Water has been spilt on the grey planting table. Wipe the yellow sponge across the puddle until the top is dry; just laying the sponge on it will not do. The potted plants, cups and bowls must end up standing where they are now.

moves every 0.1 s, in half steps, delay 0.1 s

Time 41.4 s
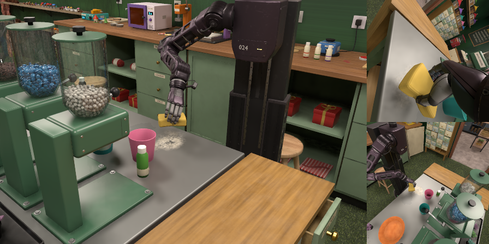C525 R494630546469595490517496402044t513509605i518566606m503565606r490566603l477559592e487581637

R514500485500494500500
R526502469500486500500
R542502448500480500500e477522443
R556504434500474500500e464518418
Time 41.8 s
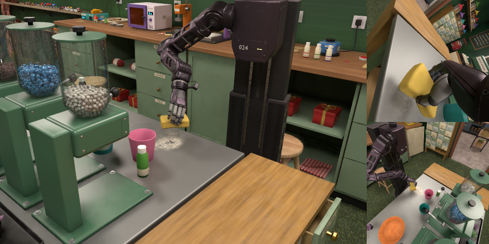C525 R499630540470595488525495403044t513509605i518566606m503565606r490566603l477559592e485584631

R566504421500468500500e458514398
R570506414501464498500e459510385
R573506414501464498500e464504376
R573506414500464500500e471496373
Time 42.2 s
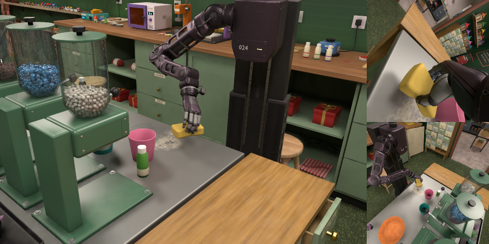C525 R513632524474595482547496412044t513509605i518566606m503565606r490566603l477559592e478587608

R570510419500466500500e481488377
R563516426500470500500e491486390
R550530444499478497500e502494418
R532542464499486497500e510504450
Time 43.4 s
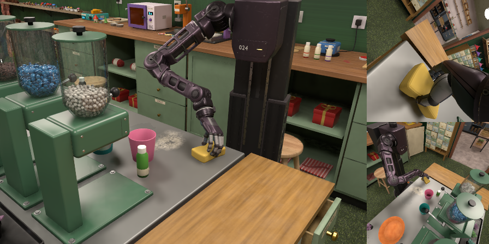C525 R528642506479595476567496425045t513509605i518566606m503565606r490567602l477559592e477586580

Rt500490501i500512501m500516501r500515501l500516499
Rt500483499i500520499m500521500r500520500l500523496
Rt500485497i500516497m500519498r500515499l500520494
Rt500489497i500512497m500511498r500509499l500513495
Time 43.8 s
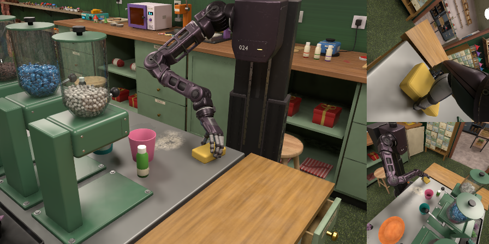C525 R528642506479595476566496425080t513493604i518585605m503586606r489586603l477582589e477586580

Rt500496499i500505499m500504499
hold
hold
hold
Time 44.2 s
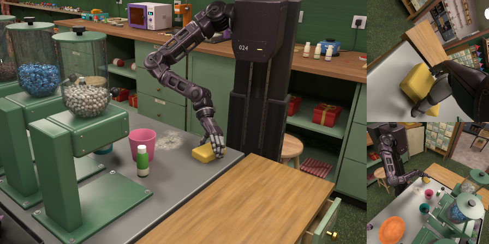C525 R528642506480595476567496425081t512489603i518588604m503590605r489590602l477588586e477586580

R502498501t500501500i500501500
R503486502e493488496
R507470507e486478491
R513450513e484474492
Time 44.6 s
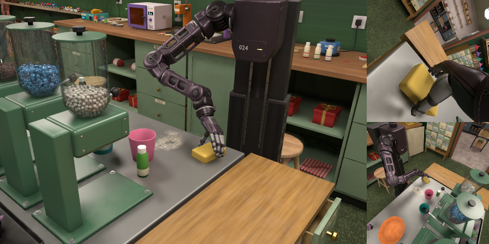C525 R529639507479595476566495425081t513490603i518589604m503590605r489590602l477588586e476584580

R515436517
R519426519
R520428517
R515442514
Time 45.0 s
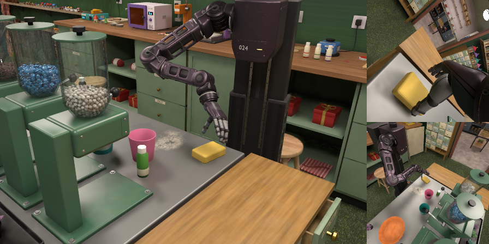C525 R532625510480595476566495425081t512490603i518589604m503590605r489590602l477588586e473579579

R511460509
R507478504
hold
hold
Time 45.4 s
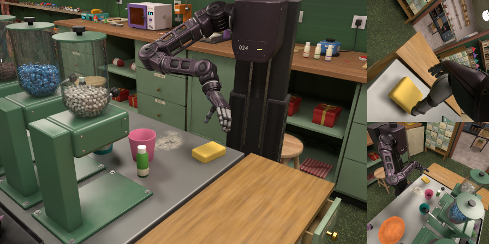C525 R533620512479595476566496425081t512490603i518589604m503590605r489590602l477588586e472577578

hold
hold
hold
hold
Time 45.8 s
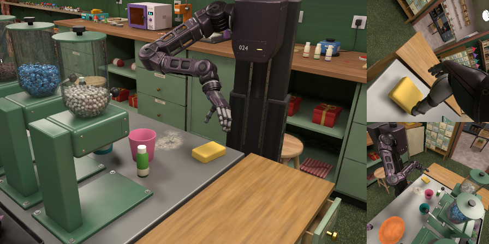C525 R533620512480595476566496425081t512490603i518589604m503590605r489590602l477588586e472577578

hold
hold
hold
hold
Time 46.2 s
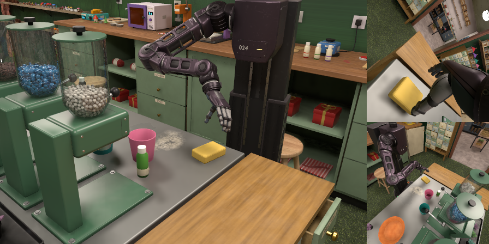C525 R533620511480595476566496425081t512490603i518589604m503590605r489590602l477588586e472577578

hold
hold
hold
hold
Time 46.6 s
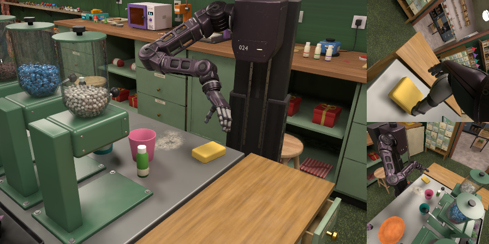C525 R533620512480595476566496425081t512490603i518589604m503590605r489590602l477588586e472577578

hold
hold
hold
hold
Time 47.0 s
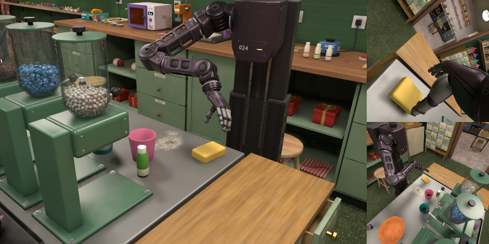C525 R533620512480595476566496425081t512490603i518589604m503590605r489590602l477588586e472577578

hold
hold
hold
hold
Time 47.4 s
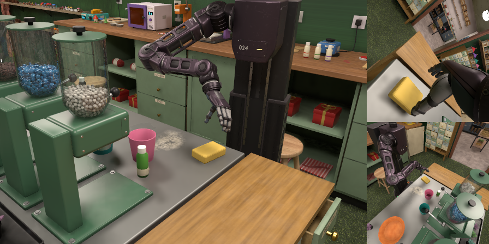C525 R533620512480595476566496425081t512490603i518589604m503590605r489590602l477588586e472577578

hold
hold
hold
hold
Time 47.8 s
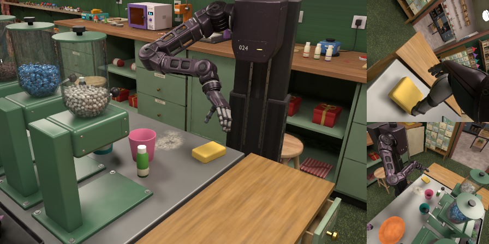C525 R533620512480595476566496425081t512490603i518589604m503590605r489590602l477588586e472577578

hold
hold
hold
hold
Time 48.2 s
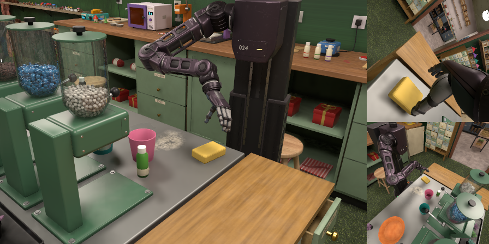C525 R533620512480595476566496425081t512490603i518589604m503590605r489590602l477588586e472577578

hold
hold
hold
hold
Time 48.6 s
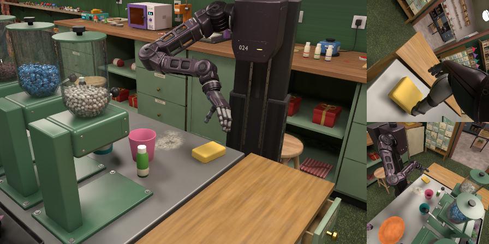C525 R533620512480595476566496425081t512490603i518589604m503590605r489590602l477588586e472577578

hold
hold
hold
hold
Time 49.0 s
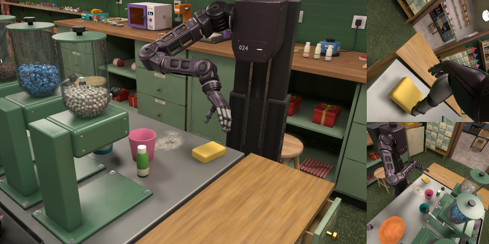C525 R533620512480595476566496425081t512490603i518589604m503590605r489590602l477588586e472577578

hold
hold
hold
hold
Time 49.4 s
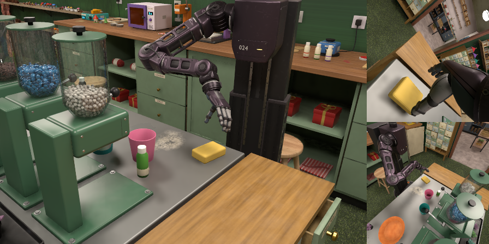C525 R533620512480595476566496425081t512490603i518589604m503590605r489590602l477588586e472577578

done
